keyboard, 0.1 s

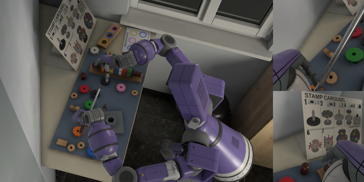R -23 1375 966, -29 94 -18, -53 0 85, 72, tips 15 -12 123, 15 106 124, 6 44 74, -10 40 66. L -81 1443 704, 18 98 2, 83 -14 -53, 0, tips 18 -35 106, 19 -55 108, 6 -45 63, -10 -43 56. Base. Camera 1539, 10 84 53, 99 -12 0

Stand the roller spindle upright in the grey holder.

R> x1 L> d11 r5 w5 i3 e1 l2
